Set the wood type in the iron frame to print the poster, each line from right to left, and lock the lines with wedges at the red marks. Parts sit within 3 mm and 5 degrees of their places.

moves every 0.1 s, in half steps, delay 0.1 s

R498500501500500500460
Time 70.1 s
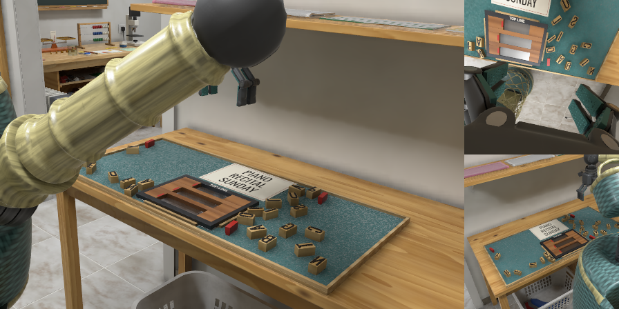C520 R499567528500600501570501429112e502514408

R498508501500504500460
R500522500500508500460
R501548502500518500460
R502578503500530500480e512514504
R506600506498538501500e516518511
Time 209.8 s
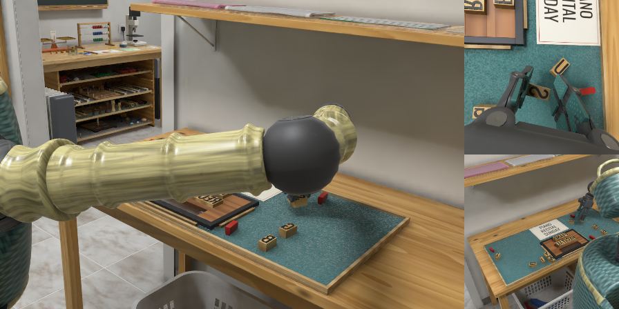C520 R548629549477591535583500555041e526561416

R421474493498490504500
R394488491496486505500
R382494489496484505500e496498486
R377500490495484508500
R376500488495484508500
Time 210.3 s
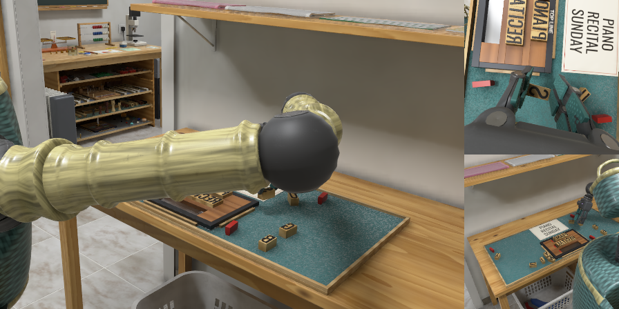C520 R523625547471591530577504564041e524558412

R374500489495484508500
R376500488494484506500e500492504
R386506489496486505500e502496511
R399514491496486505500e504498519
R424518494496490505500e504496519
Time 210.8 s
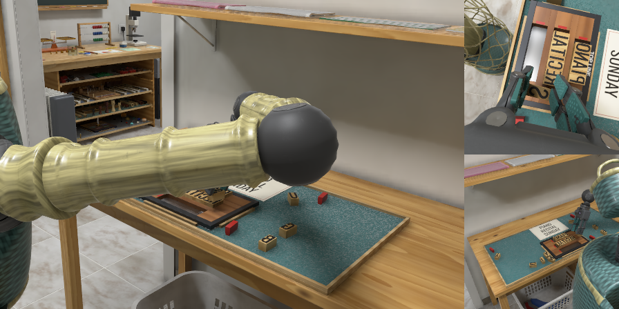C520 R491626544464591522567510573041e524556413

R451518497498494504500
R478510499
R493504500
hold
hold
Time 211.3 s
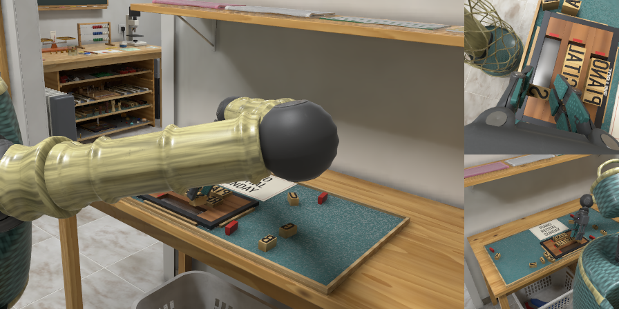C520 R482629543461590519564512576041e524555416

R502512499
R503524498503498501500
R502526499
R500520500500500500500
R502510503
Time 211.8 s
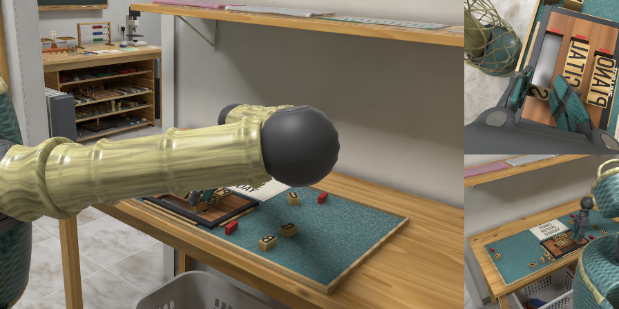C520 R483634543460590519563512577041e525557416

R504504507501500497500
R501504502508500493500
R498510497516500488500
R499512494514500489500
R503512493509500492500
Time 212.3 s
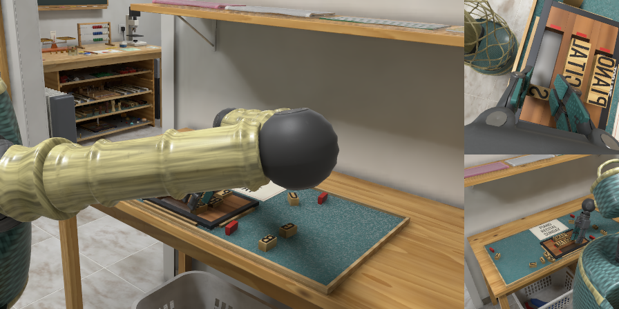C520 R483636542466590525564503577041e524558413

R502506496
hold
hold
R500500500500500500510
R500500500500500500506
hold
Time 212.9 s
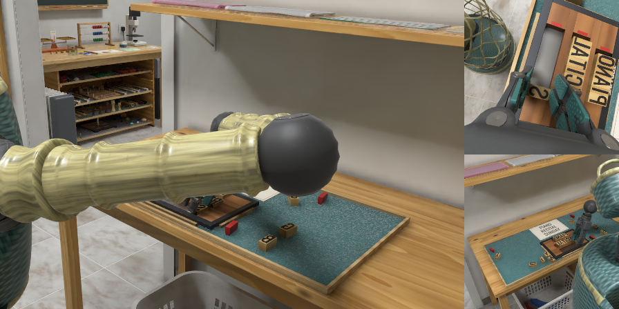C520 R483637542467590528564500577041e524559411

hold
R500490500
R500474500e499500494
R507462503499498498505
R517462509497492495500
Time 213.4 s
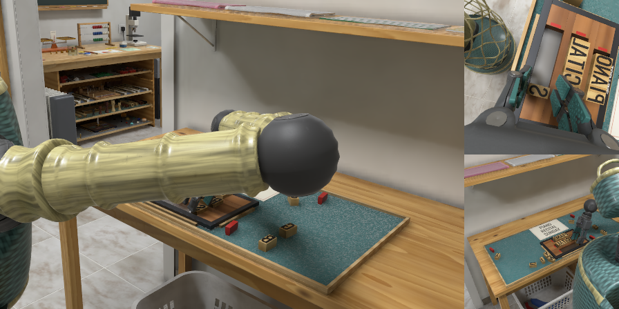C520 R483635542467590528564500577047e524559410

R539472519493484492500
R567488530491476489500
R591498539491468485500e510482567
R605500542489462481500e510486575
R607500543490462480500e508486579
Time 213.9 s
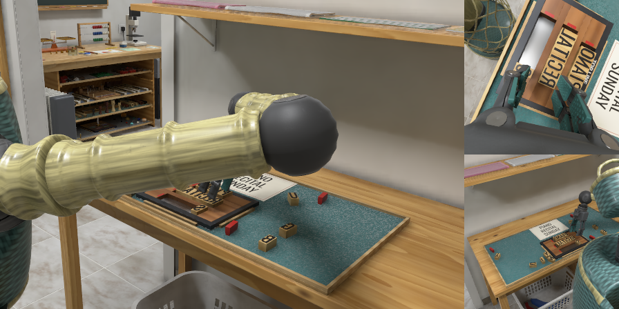C520 R494629546470594519552499585052e525554420

R606500544492462479500e506486576
R607500543493460476500e504488572
R608500545495460475500e502490569
R605502542497462476500e501494560
R597508537500464477500e500500551
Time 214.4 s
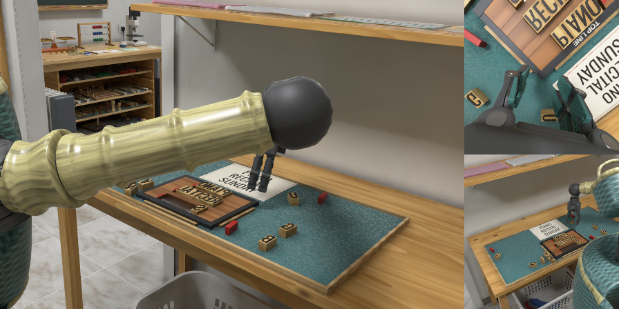C520 R523628558484599503518500598052e526551440

R579512530500470481500e500504539
R552516520501480486500e502508527
R528514511502490492500
hold
hold
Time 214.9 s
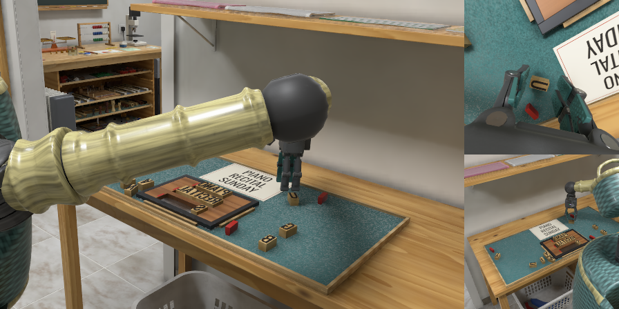C520 R544632566499600500492500600052e527552449

R500498500499500498500
hold
R498500501
R498510501
R500528500502498499500
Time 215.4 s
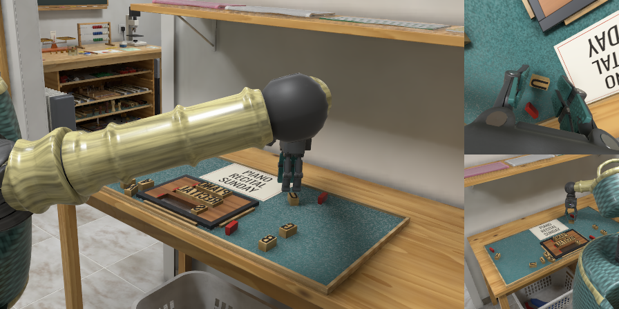C520 R545632566500600500491500600052e526552449

R500538500
R502536499
R500524500
R498510501
hold
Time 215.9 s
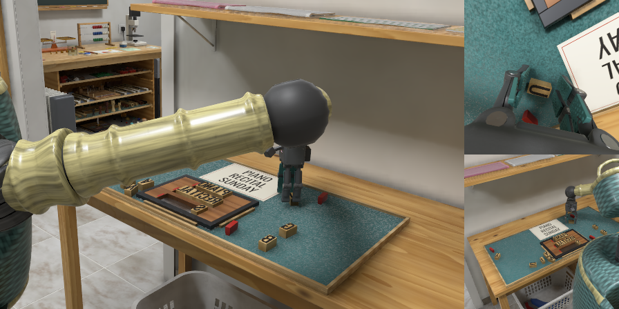C520 R545639566500600500491500600052e527555450

R497498499500500500479
hold
hold
hold
hold
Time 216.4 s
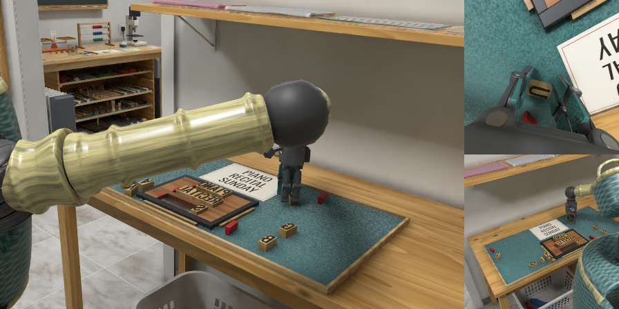C520 R545640566500600500491500600041e527555450

hold
R500478500
R498456501e497488495
R490446499500502500500e496484493
R476454496497506499500e494480490
R448464487496516500500
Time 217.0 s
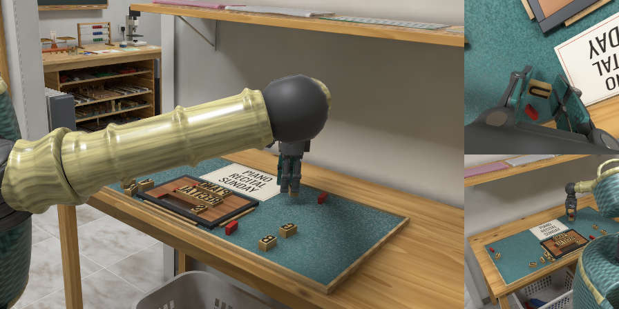C520 R543632565500600500492500600041e527552449

R419474478496526500500
R395486472496534500500e490472480
R380496467494540501500e491474485
R376500467492542502500e490474492
R375498466493544504500e490474495
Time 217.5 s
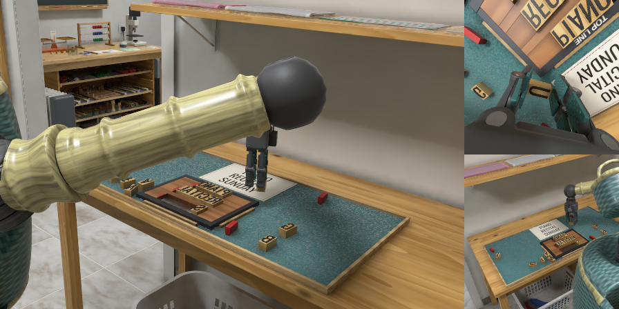C520 R518627559500600496521504598041e524545444

R375500466493544504500e490474499
R377502466493542504500e490474503
R383508468494540506500e491480508
R396514471494536506500e493486509
R426518477496526505500
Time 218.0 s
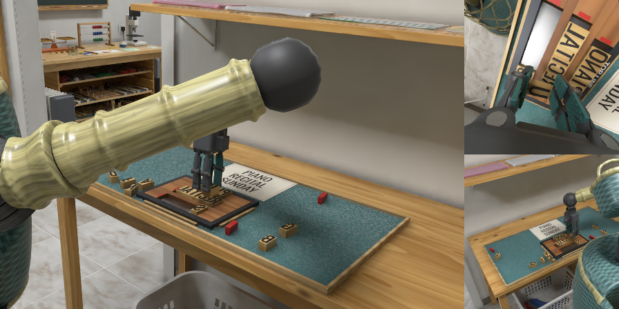C520 R486628550495600492556510582041e521537443

R455518487498516504500
R478510494
hold
hold
hold
R499514503497500499500
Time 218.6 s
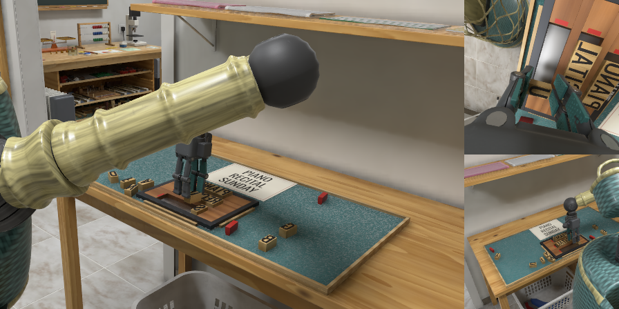C520 R477631547492599491564512576041e521536445

R497528502
R498530501
R500522500
R502510503
R504504507502500496500
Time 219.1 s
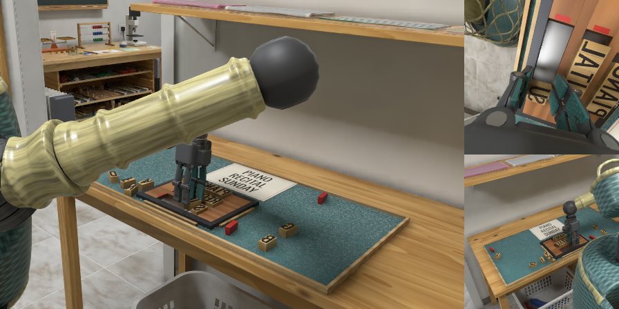C520 R477637547492599490564513576041e521538448

R502504503508500493500e501502490
R500508500514500489500
R502512496514500489500
R503512493509500492500
R502508496
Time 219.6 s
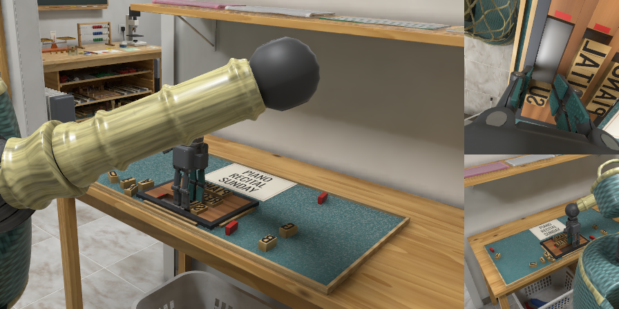C520 R477639547499600497564503576041e521537445

R502504499502500499500
hold
hold
R503502501500500500510
R503502501500500500506
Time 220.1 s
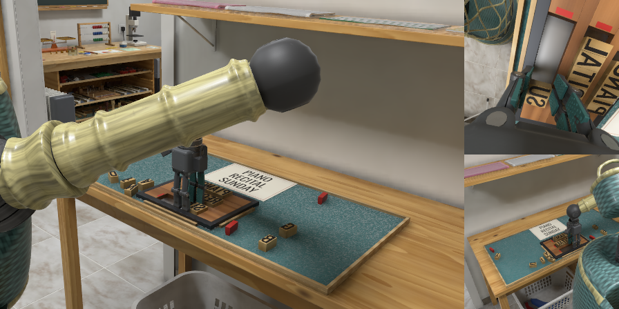C520 R477640546500600499564500577041e521538444

hold
hold
R497496499
R497482499
R498466501500500500505e495488491
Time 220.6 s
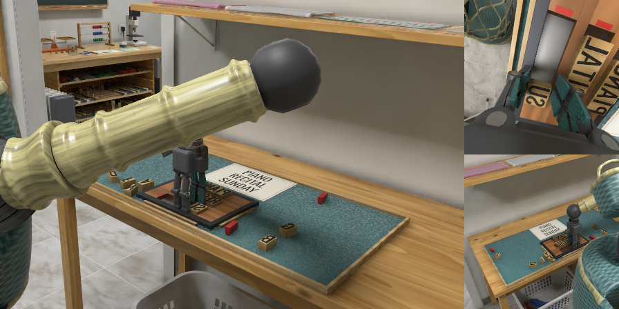C520 R478640546500600500564500577047e521538444

R488456507501498502500e496488493
R472456515505492504500e495490499
R445468528509486511500e498496515
R421480540512482516500e502506531
R404492550512478521500e505514548
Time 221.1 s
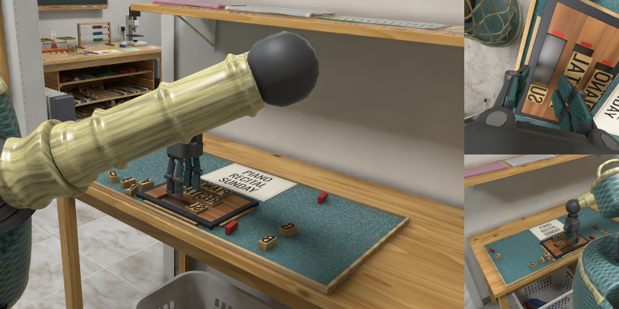C520 R471630549496600503560500580052e520535444

R396500555514474524500e507524559
R395502558514474527500e509530565
R394502556514474527500e509536569
R399502553513476525500e506540569
R410502549510480524500e504540565
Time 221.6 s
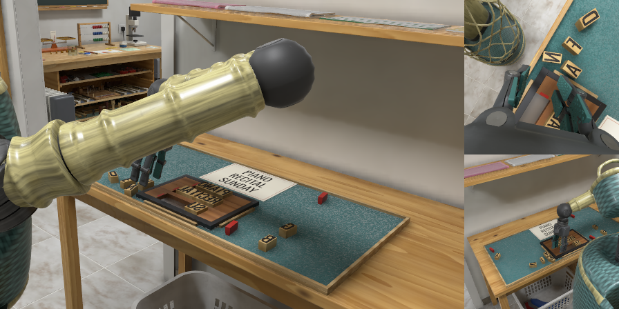C520 R444629564474596511540500592052e521540460

R435504536507484519500e504536549
R460508522505490513500
R480506510
hold
hold
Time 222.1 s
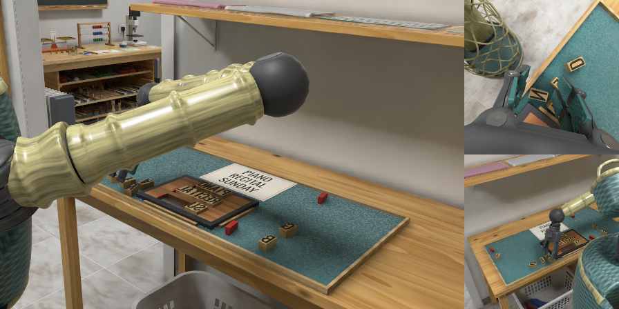C520 R429630572460591512528500596052e522547472

hold
R504514500
R507528500500498500500
R504530500
R500526500
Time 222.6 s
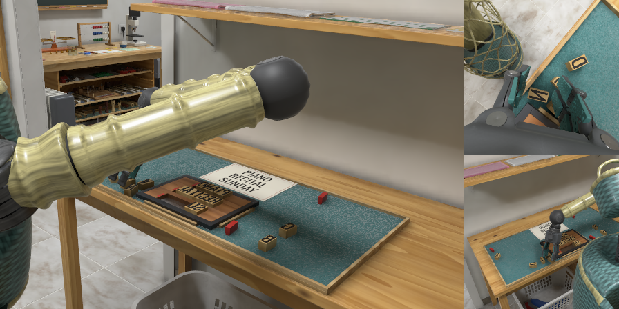C520 R430634572459591512528500596052e522549472

R498520501500500500500
R500516500e505516501
R500510500e504512500
hold
hold
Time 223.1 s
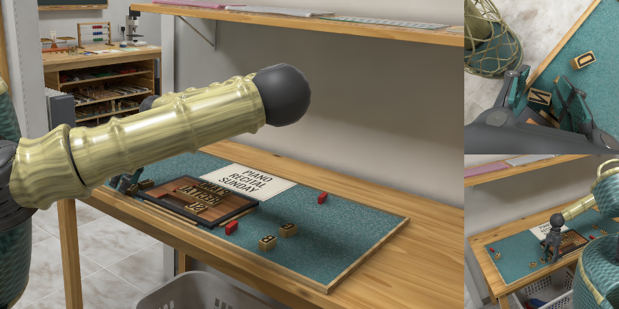C520 R430638572459591512528500596052e523552473

R500498500500500500479
hold
hold
hold
hold
hold
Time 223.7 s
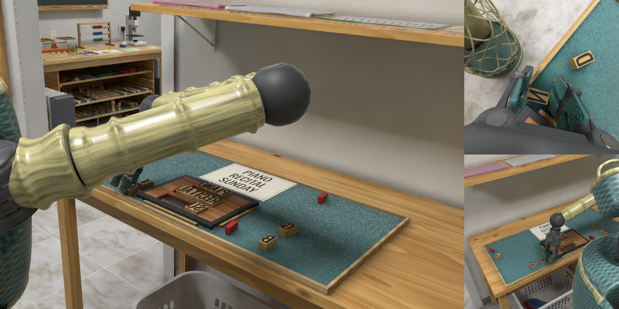C520 R430638572459591512528500596041e523552473

R497480499
R499460498
R504450495498502501500
R514454492497506499500
R536464483496512500500e506490452
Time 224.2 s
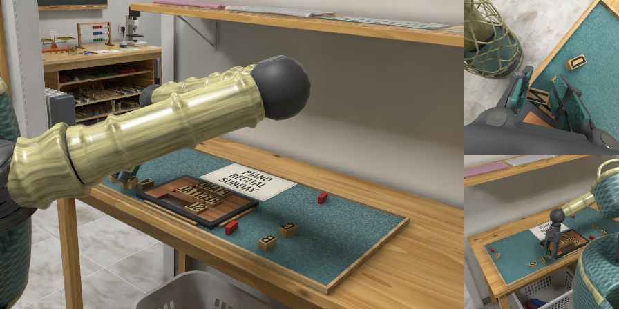C520 R431630571459591512529500596041e522548471

R560474471496516500500e513504429
R581486461495522503500e516510409
R591496457493526504500e513512401
R594500455492528502500e510518401
R594502455492526502500
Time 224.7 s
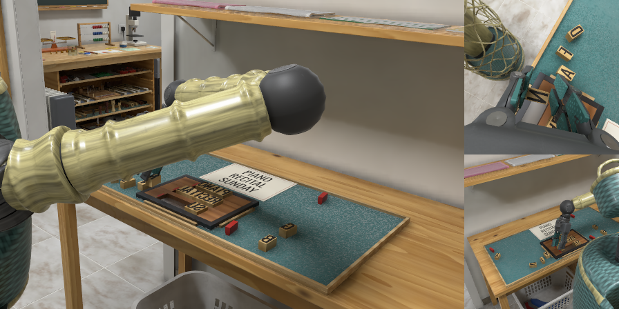C520 R450625562460590516547506588041e525549450

R590508456492524502500
R580514462493522504500
R558518472495518503500e500522446
R536516483497510499500e500518469
R516510492499504498500
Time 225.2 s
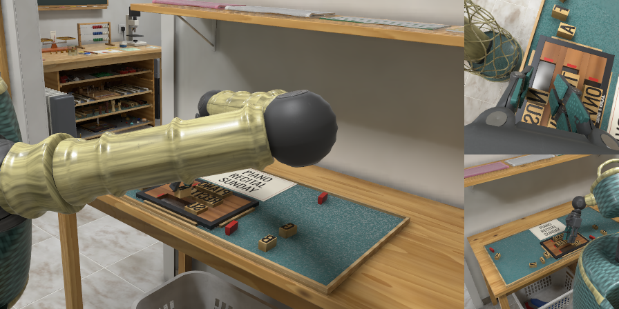C520 R471628552460590519563512577041e526555429

hold
hold
R500512500498502501500
R501524497
R501526497
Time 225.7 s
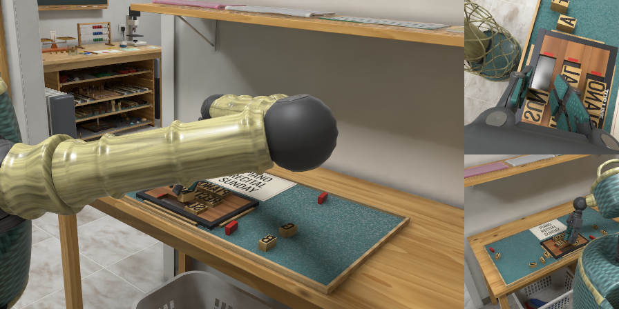C520 R473631551460590519564513575041e526556427

R500520500
R500512504
R504506507502500499500
R501504502508500493500
R498508497513500487500
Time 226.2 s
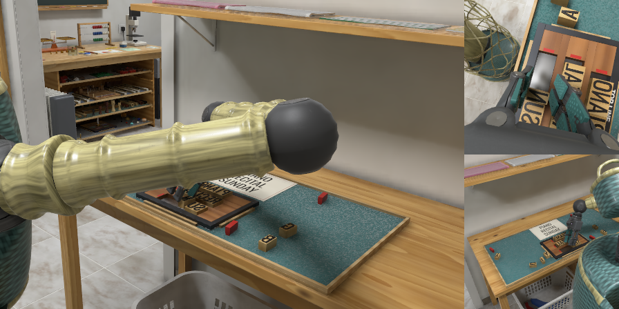C520 R473634552460590519564512576041e527557428

R500512493513500487500
R502512492510500494500
hold
hold
hold
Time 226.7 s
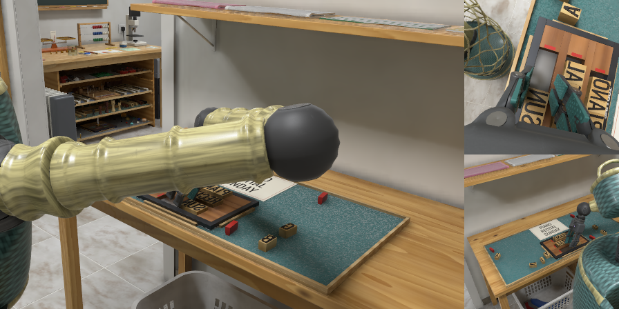C520 R473637550467590528565501576041e526558422

R500500500499500498510
R500500500499500498506
hold
hold
R500490500
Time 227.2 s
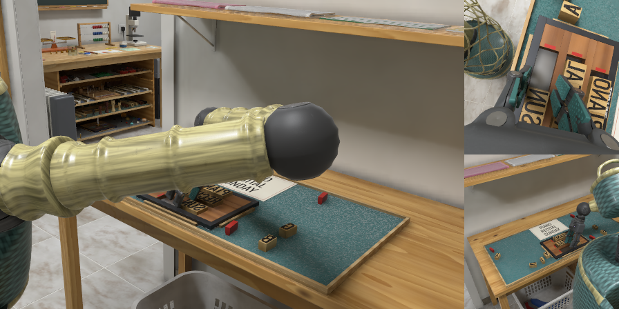C520 R473637550467591527565501576047e526558423

R500474500e499498494
R493464504500498500505
R484464512499492498500
R467474527496480493500
R444488543494470490500
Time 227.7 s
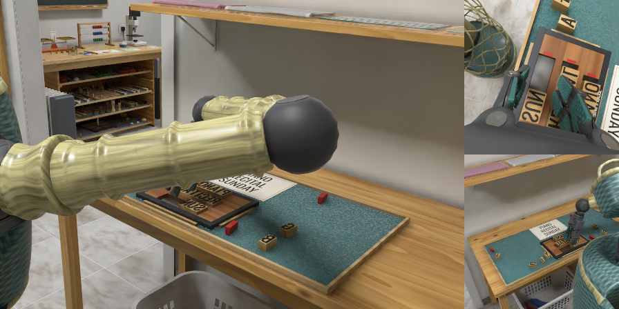C520 R471630552467591525561500579052e526555424

R426498556492460486500e497462632
R416500562491454485500e490464651
R412500564492452484500e479464655
R411498565494452483500e468464652
R411498565499452482500e457466647
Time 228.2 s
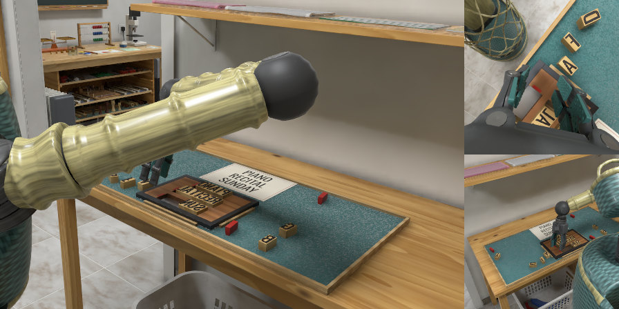C520 R450629567475597506526501597052e523545459

R410500563499452482500e449468640
R410500563500452481500e441472635
R410498563503452482500e436476627
R413502561504454484500e434480616
R421508554505458485500e435488602
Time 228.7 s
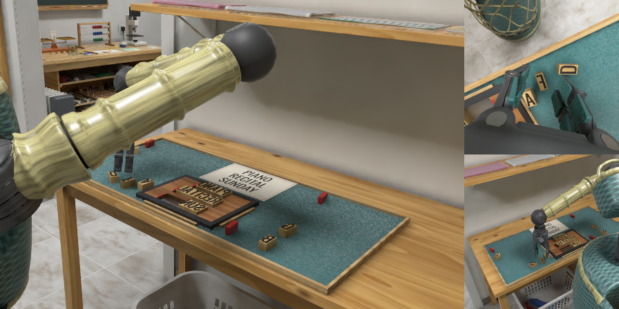C520 R425629585491600498480500598052e509537497

R437514542504466488500e445496580
R459516529505478492500e464500552
R477512516504488495500e481502527
R491506505e495502510
Re500502500
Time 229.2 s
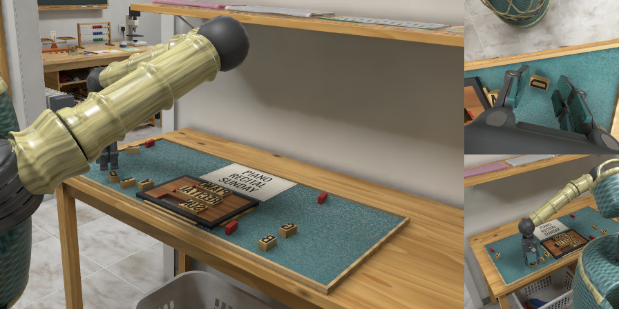C520 R412632593501600500458501591052e496535516

hold
hold
hold
R503512501
R504524500
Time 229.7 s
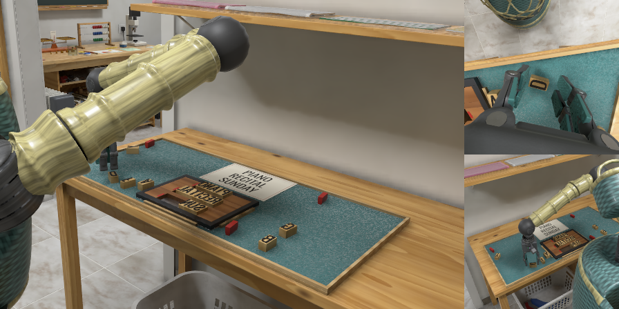C520 R412632593500600500458500591052e496536516

R503528501
R500524500501500502500
R499520498
R499516498
R500508500
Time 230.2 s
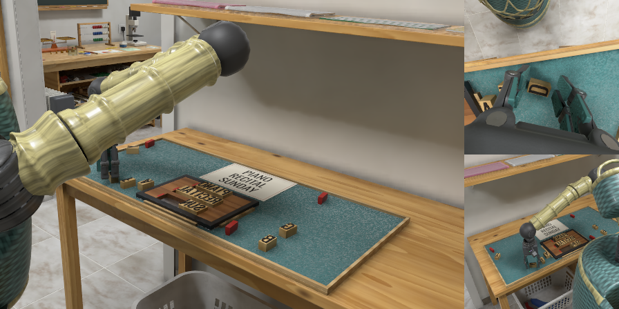C520 R413639593500600500458500591052e496538518

hold
R500500500500502500479
hold
hold
hold
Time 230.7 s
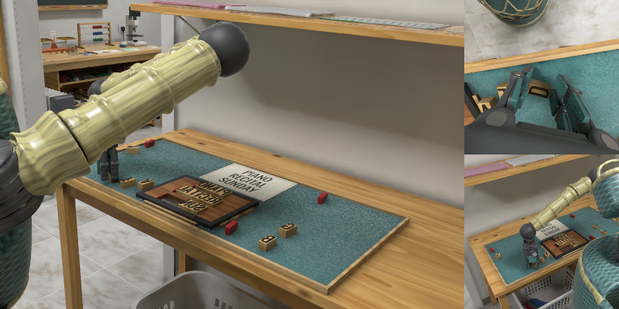C520 R413640593500600500459500591041e496539518

hold
hold
R500478500e501496495
R500458500e502486487
R507450496499504498500e502474480
R516456488497510499500e505474474
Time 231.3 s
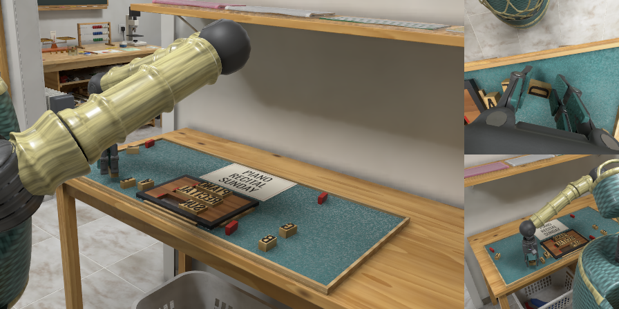C520 R413634593500600500460500591041e497537517

R537466473497522499500e517474455
R561476454496538498500e531476435
R582488439495550499500e540480418
R594496432493556500500e545484403
R598500430493558500500e543490400
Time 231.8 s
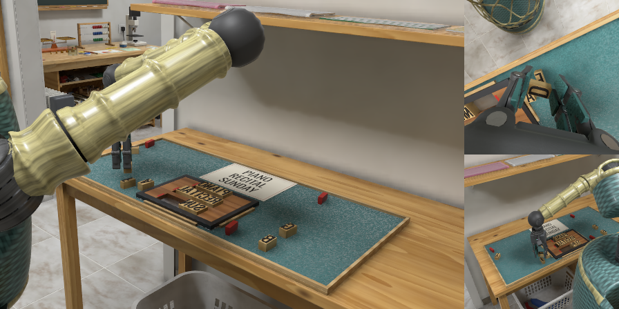C520 R429627582500600497491503600041e503530502

R600500429493560500500e541492394
R602500429491560501500e538496391
R604500428491560501500e534502389
R599506432494556501500e530508394
R587514439494548501500e526514407
